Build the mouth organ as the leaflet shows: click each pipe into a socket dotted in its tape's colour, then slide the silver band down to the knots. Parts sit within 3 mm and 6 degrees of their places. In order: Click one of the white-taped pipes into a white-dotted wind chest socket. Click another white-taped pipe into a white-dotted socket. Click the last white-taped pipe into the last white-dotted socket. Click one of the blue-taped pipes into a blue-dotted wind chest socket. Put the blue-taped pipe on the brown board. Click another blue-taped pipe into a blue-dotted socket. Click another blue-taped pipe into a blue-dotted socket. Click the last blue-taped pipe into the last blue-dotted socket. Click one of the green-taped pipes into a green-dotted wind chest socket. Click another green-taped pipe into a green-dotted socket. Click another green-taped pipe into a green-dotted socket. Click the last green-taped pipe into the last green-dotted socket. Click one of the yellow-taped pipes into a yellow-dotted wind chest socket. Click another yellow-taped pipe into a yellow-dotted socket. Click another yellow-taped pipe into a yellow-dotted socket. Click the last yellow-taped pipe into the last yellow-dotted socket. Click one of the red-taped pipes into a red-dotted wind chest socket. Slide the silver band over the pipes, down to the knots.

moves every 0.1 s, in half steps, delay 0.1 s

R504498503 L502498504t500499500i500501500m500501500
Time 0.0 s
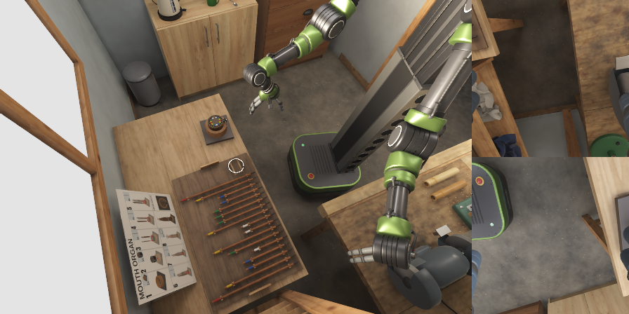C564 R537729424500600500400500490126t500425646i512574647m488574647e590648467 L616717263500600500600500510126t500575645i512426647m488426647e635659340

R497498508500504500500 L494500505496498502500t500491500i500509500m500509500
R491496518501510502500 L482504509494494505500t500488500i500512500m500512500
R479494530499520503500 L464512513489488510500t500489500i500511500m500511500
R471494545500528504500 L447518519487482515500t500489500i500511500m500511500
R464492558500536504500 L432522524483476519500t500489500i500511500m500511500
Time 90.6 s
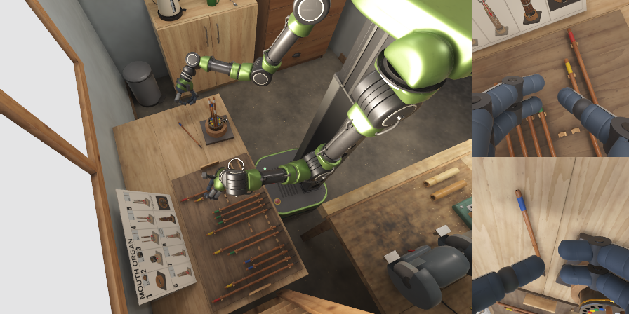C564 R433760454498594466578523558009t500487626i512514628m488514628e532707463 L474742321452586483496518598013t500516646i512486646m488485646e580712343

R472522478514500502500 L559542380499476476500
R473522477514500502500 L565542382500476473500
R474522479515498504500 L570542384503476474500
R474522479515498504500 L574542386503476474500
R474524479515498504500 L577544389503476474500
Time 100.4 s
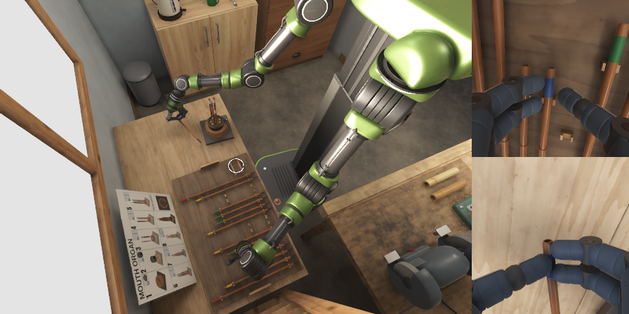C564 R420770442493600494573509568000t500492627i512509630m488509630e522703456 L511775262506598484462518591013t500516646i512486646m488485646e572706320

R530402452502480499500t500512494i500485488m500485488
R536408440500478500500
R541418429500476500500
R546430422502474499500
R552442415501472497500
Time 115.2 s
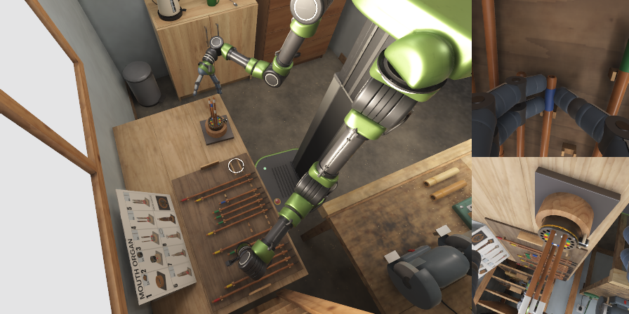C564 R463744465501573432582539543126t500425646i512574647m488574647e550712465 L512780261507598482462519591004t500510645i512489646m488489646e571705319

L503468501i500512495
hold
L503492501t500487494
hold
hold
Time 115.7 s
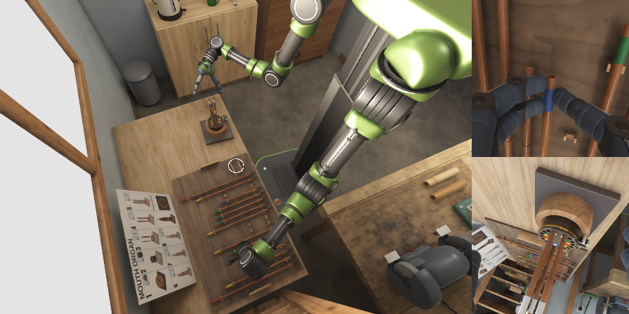C564 R463744465501573432582539543126t500425646i512574647m488574647e550712465 L512775261507598482462519591004t500510645i512489646m488489646e571706320

hold
L500486504494504501500
L499470512487508504500
L493442530481514511500
L485420552481518520500
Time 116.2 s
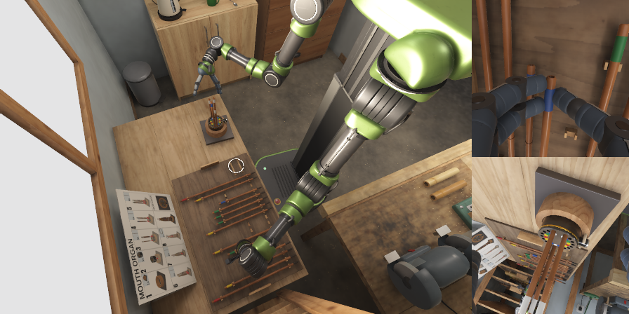C564 R463744465501573432582539543126t500425646i512574647m488574647e550712465 L511771263504597477465523591004t500510645i512489646m488489646e573708323

L476406574484522526500
L469404591488522530500
L465408602492522533500
L461414608496522533500
L461418612501522533500
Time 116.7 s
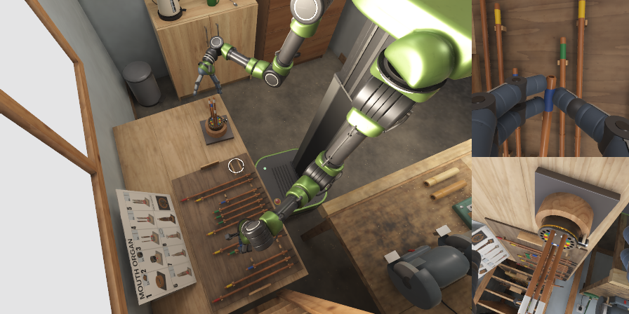C564 R463744465501573432582539543126t500425646i512574647m488574647e550712465 L504753280481593469473525593004t500510645i512489646m488489646e583712337

L460422615502520532500
L459426618505520533500
L459428618508520534500
L459430618509522533500
L459434618510522535500
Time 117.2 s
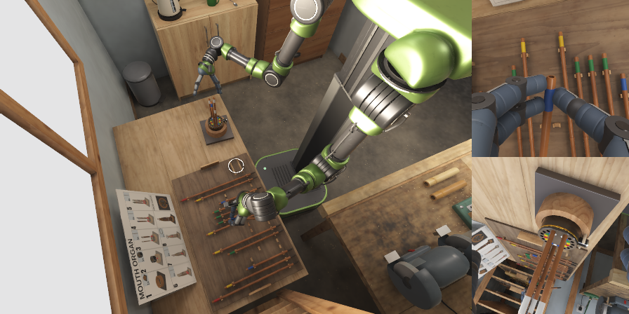C564 R463745466501573432582539543126t500425646i512574647m488574647e550712465 L495738304456587476482518597004t500510645i512489646m488489646e591714345

L459438618512524534500
L460440619512524534500
L460442619514524533500
L460446619515526535500
L462448619517526534500
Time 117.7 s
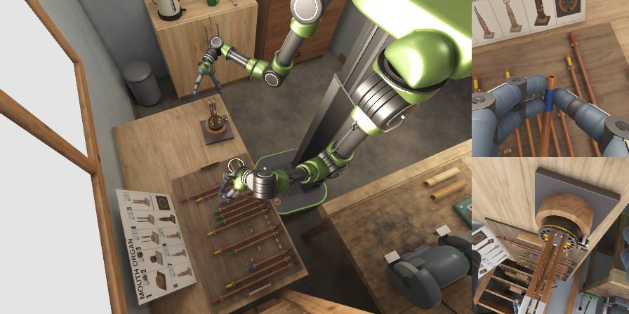C564 R463745466501573432582539543126t500425646i512574647m488574647e550712465 L486725328435575492495507600004t500510645i512489646m488489646e597714349

L463452620517528534500
L463454620518528533500
L465458619518530533500
L464462618518530533500
L466466617518532533500
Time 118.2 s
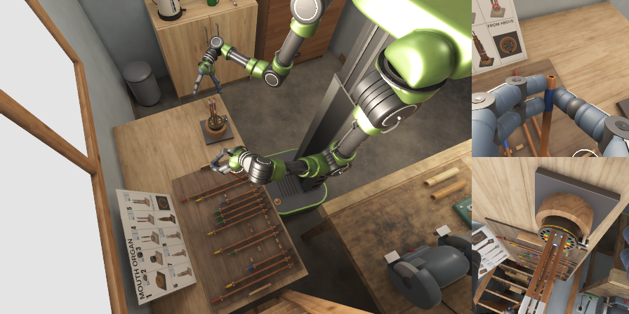C564 R463745466501573432582539543126t500425646i512574647m488574647e550712465 L478716353420558514515496599004t500510645i512489646m488489646e599714349

L466470617518532533500m500512494
L468472618517534534500
L468476618517534534500
L470480617517534534500
L471484614516534532500
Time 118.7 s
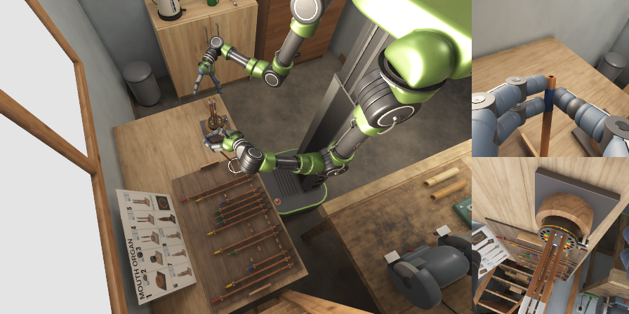C564 R463745466501573432582539543126t500425646i512574647m488574647e550712465 L471710378415536539538491592004t500510645i512489646m488489646e595714348

L474488615516536532500
L475492614516536532500
L478496615516536532500
L483500615514536533500
L485504616513534531500
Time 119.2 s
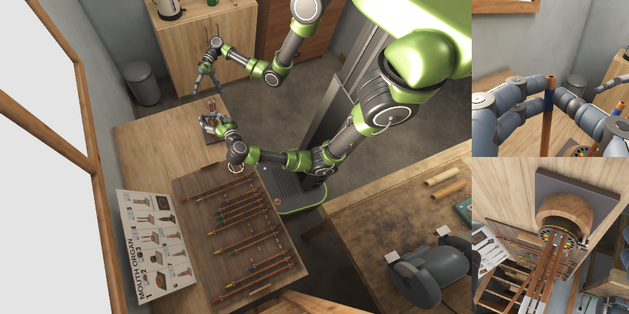C564 R463745466501573432582539543126t500425646i512574647m488574647e550712465 L466708402422512562561493579004t500510645i512489646m488489646e585713349

L490508621511530528500
L492510626509524522500
L499512621504516513500
L504512609
L506510586
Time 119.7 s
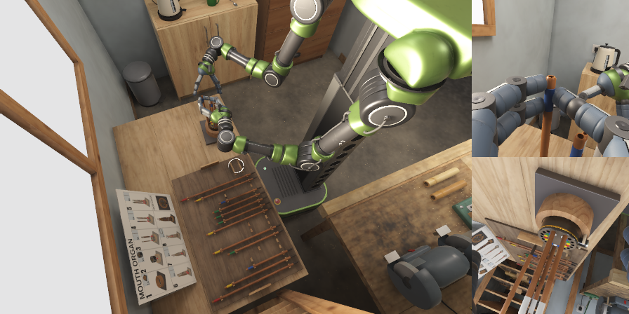C564 R463745466501573432582539543126t500425646i512574647m488574647e550712465 L465710427432498573573498568004t500510645i512489646m488489646e574711354

L506506564
L505502538
hold
hold
hold
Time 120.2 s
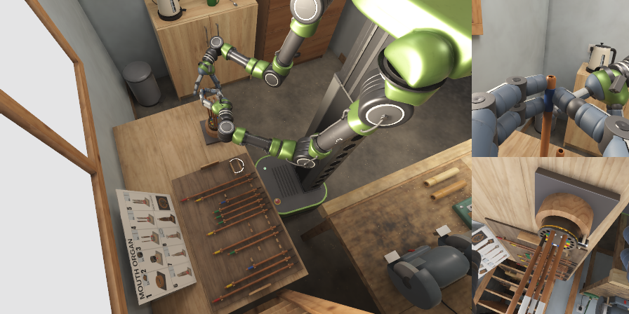C564 R463745466501573432582539543126t500425646i512574647m488574647e550712465 L465711436432498574574499568004t500510645i512489646m488489646e573711356

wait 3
L504498498
hold
hold
L504500500
L504502505
L504504505
L504506503
Lt500488495i500513495
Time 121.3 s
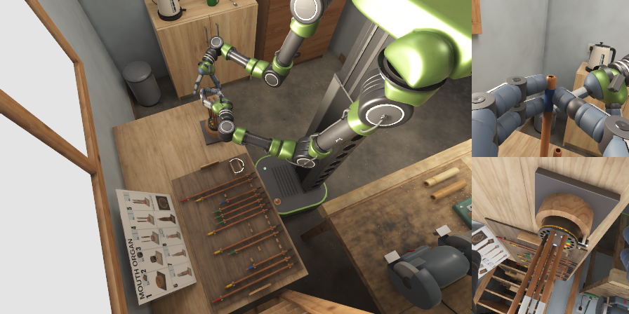C564 R463745466501573432582539543126t500425646i512574647m488574647e550712465 L466712437432498574574499568004t500510645i512489646m488489646e573711356

hold
hold
hold
L502500499
L503504501
L503506501
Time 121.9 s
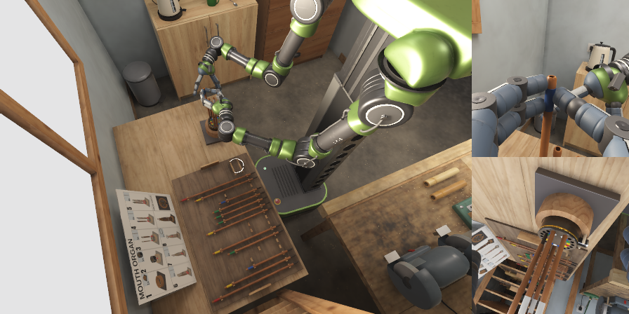C564 R463745466501573432582539543126t500425646i512574647m488574647e550712465 L465712437432498574574499568004t500510645i512490646m488489646e573711357

L502508499
L502506499
hold
hold
hold
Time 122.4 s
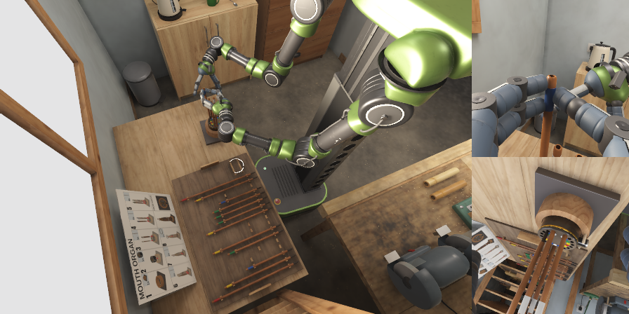C564 R463745466501573432582539543126t500425646i512574647m488574647e550712465 L465713437432498574574499568004t500510645i512490646m488489646e572710357

L504492498
L503484496500500500500
L502484495501500502500
L500488491502500504500
L500494491504500503500t500487494m500511495
L497496490504500503500
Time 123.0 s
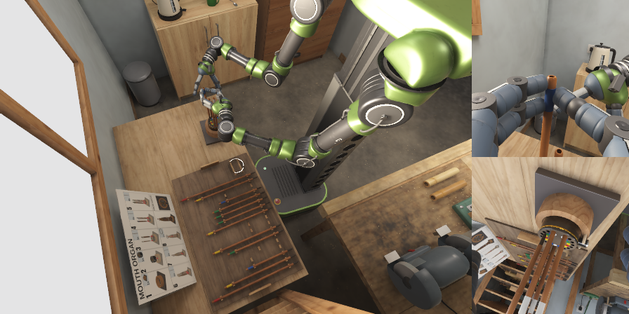C564 R463745466501573432582539543126t500425646i512574647m488574647e550712465 L465711436432497574574499568004t500510645i512490646m488489646e572711357

hold
L500498496
hold
hold
L510500502
L514500506
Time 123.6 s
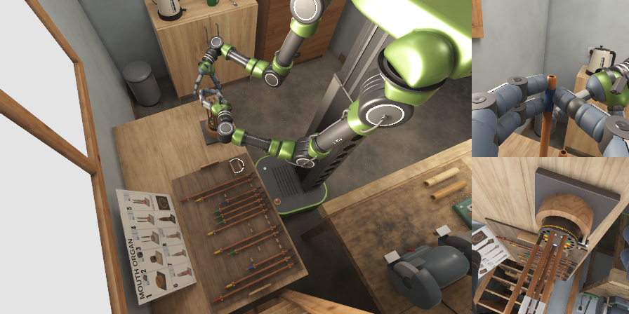C564 R463745466501573432582539543126t500425646i512574647m488574647e550712465 L465711435432496574574499568004t500510645i512490646m488489646e572710356

L514504506
L511506504
hold
hold
hold
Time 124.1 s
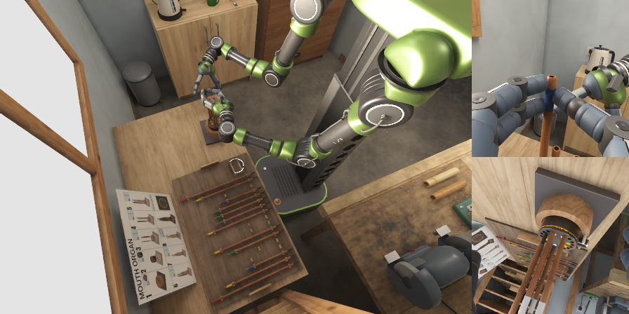C564 R463745466501573432582539543126t500425646i512574647m488574647e550712465 L466712436432496574574499568004t500510645i512490646m488489646e573711356

hold
L504500498
L504502498
L504506498
L504508498
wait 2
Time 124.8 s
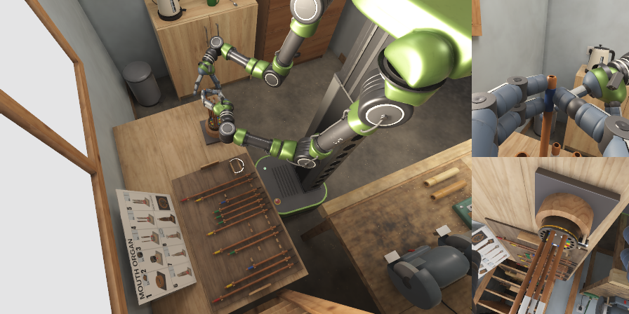C564 R463745466501573432582539543126t500425646i512574647m488574647e550712465 L466713436432496574574499568004t500510645i512490646m488489646e573711356

hold
hold
L504508498501500502500
L504518498
L505526497502500504500
L506528495
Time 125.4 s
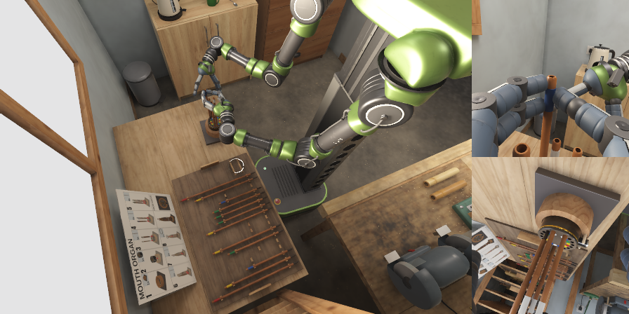C564 R463745466501573432582539543126t500425646i512574647m488574647e550712465 L467715436432495573574499568004t500510645i512490646m488489646e573711356

L506524495i500513494m500510496
L505516496503500501500
L504508498
hold
hold
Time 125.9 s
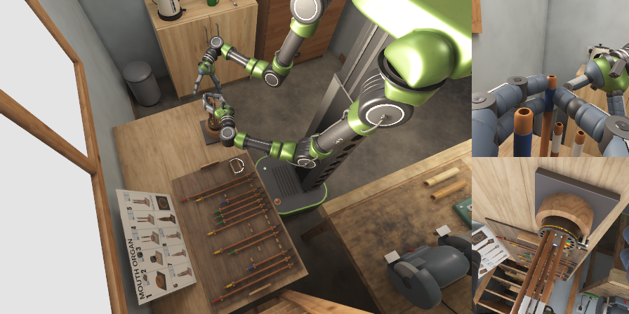C564 R463745466501573432582539543126t500425646i512574647m488574647e550712465 L467719436432493573574499568004t500510645i512490646m488489646e573711356

hold
L504500498t500493497i500507497m500505498
L504498498t500501500i500501500m500501500
Lt500501500i500498500m500499500
L502492499497500499500t500502500i500497500m500497500
L503476501487502491500t500503500i500496500m500496500
L501454502477502480500t500506500i500496500m500495500
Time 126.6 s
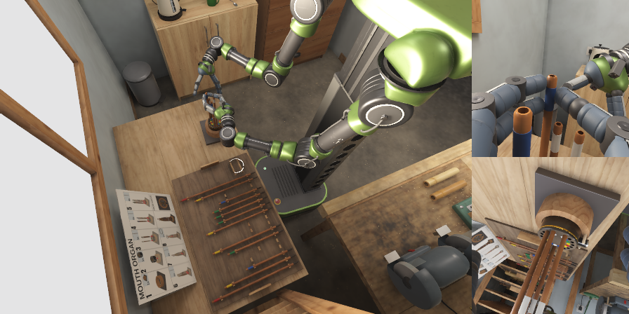C564 R463745466501573432582539543126t500425646i512574647m488574647e550712465 L467719436432494574574499568009t500513646i512487646m488487646e574711356

L499440503468500471500t500505500m500497500
L499436503464500466500i500498500
L503442507462498467500
L509454514462498467500i500499500
L512470516466498472500
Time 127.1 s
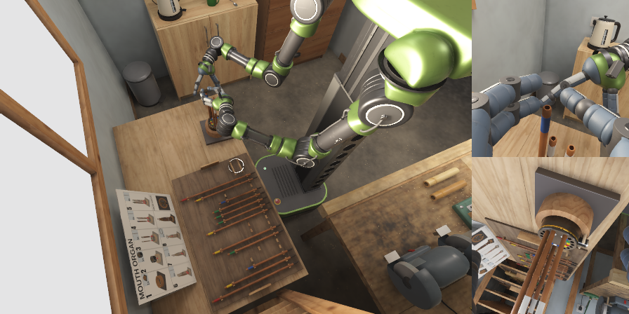C564 R463745466501573432582539543126t500425646i512574647m488574647e550712465 L467709437435524572574500567018t500518646i512484647m488484646e571710358

L515486517473500477500
L512498512484500486500
L510510506
L507520501m500499501
L504526498
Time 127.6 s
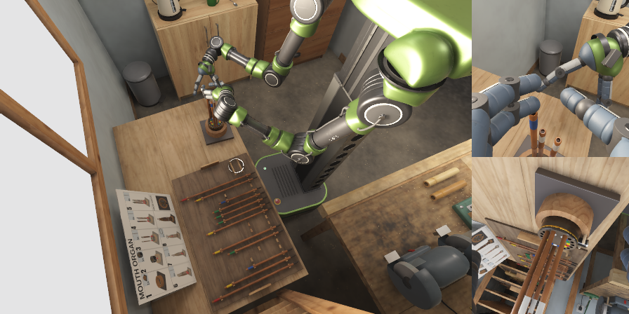C564 R463745466501573432582539543126t500425646i512574647m488574647e550712465 L469708440439542567574500568018t500518646i512483647m488484646e568709360

L504528498
L504528498
R502498499
L502522499
L502502499
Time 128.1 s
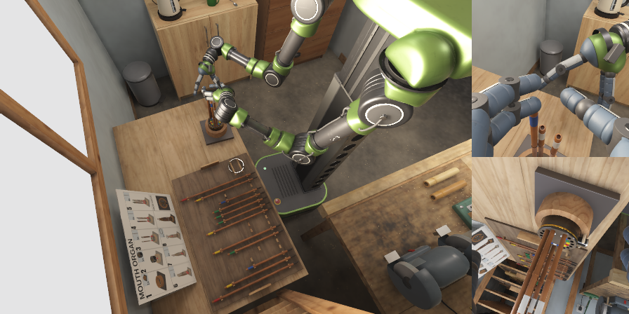C564 R463744466501573432582539543126t500425646i512574647m488574647e550712465 L469710440438541567574502567017t500518646i512483647m488485646e568709360

L502482499
L502478499m500497502
Lm500497501
Lm500499500
L505492497m500500499
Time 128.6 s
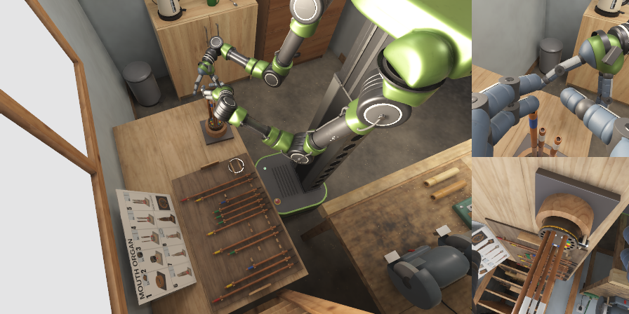C564 R462745466501573432582539543126t500425646i512574647m488574647e550712465 L469708440439543567574500567019t500518646i512483647m488482647e567709360

hold
Lm500501500
L503496492t500498500i500501500m500501500
L506492479499498498500t500493498i500505499m500505499
L505492460496496497500t500498499i500502499m500502499
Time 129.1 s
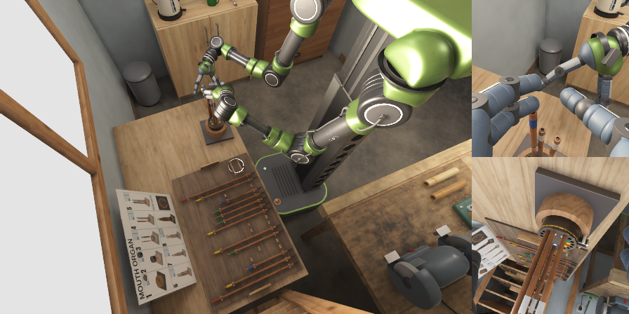C564 R463745466501573432582539543126t500425646i512574647m488574647e550712465 L469707439439543567574500568015t500516645i512484646m488484646e568709360

L496498437494492496500t500493497i500506498m500506498
L485508414491488495500t500502501i500499501m500500501
L473520393488484493500i500499501
L468528380486480489500
L467532372484478490500
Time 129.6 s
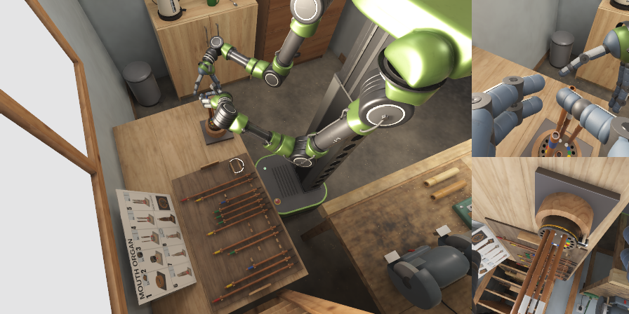C564 R463744466501573432582539543126t500425646i512574647m488574647e550712465 L466709424436548560569502573012t500515645i512486646m488486647e569709357

L469536368483476488500
L473538366485476487500
L477538366485476487500
L482538367486476485500
L486540367486476485500
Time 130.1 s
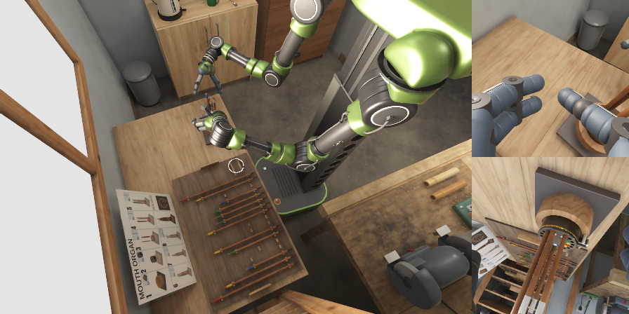C564 R463744466501573432582539543126t500425646i512574647m488574647e550712465 L460717398432559544557504582013t500516645i512486646m488485647e569710352

L491540367486476485500
L494540365486476485500
L499538365488476484500
L505538364487476482500
L510540366489474481500
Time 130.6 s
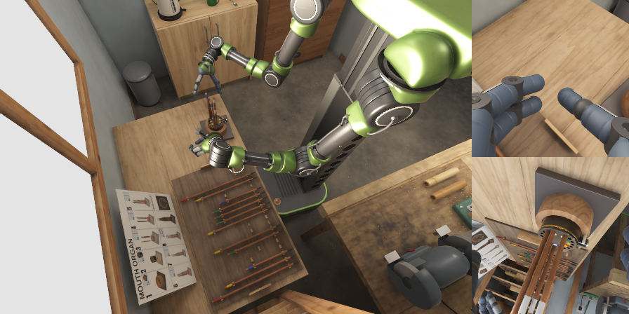C564 R463744466501573432582539543126t500425646i512574647m488574647e550712465 L457725370434570527543507590013t500516645i512486646m488485647e569710347

L518540367489474481500
L522540367490474480500
L527538369490474480500
L532538369490474480500
L537540371492474479500
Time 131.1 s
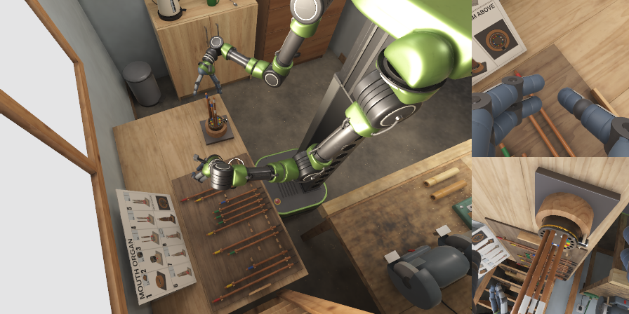C564 R463744466501573432582539543126t500425646i512574647m488574647e550712465 L461734340441581509526509596013t500516645i512486646m488485647e570710341

L542540371492474479500
L547538373492474479500
L552538374494474478500
L557538379494472478500
L562538381496472478500
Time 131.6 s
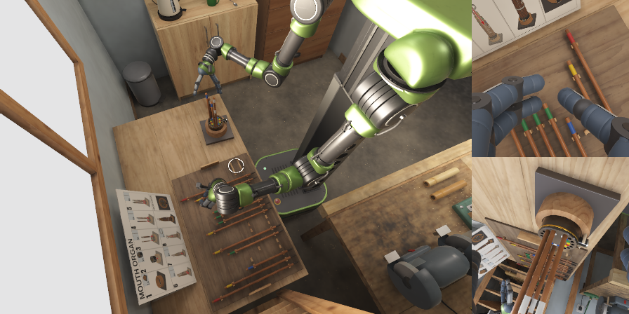C564 R463744465501573432582539543126t500425646i512574647m488574647e550712465 L470743314453588496510510599013t500516645i512486646m488485647e571710336

L566540384496472478500
L571540385498472477500
L575540388498472477500
L581540392499472476500
L583540395499472476500
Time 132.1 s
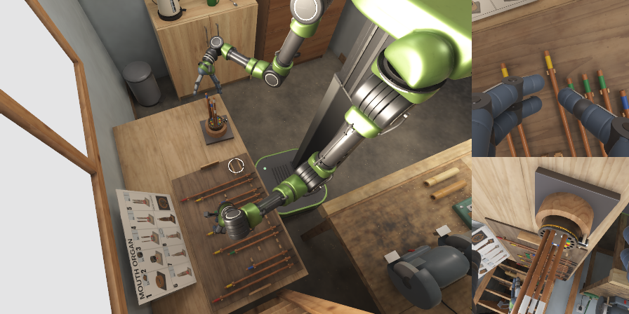C564 R463744465501573432582539543126t500425646i512574647m488574647e550712465 L485751291470594487492511599013t500516645i512486646m488485647e572709331

L586542398499472476500
L590542401501472475500
L591544404501472475500
L593548408504472476500
L593554412504472476500
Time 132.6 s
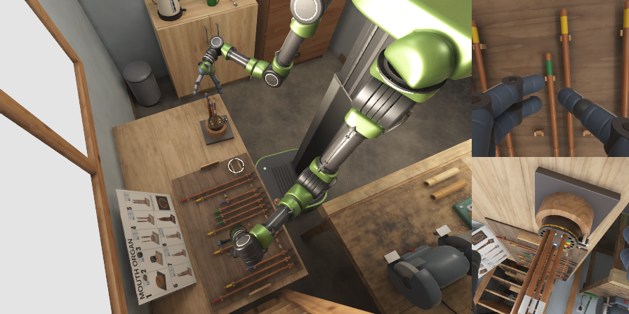C564 R463744465501573432582539543126t500425646i512574647m488574647e550712465 L502761270489598484475513596013t500516645i512486646m488485647e573708324

L585558419504474476500
L566560430503476479500
L543556446501482484500
L518548464
L504534480499494494500
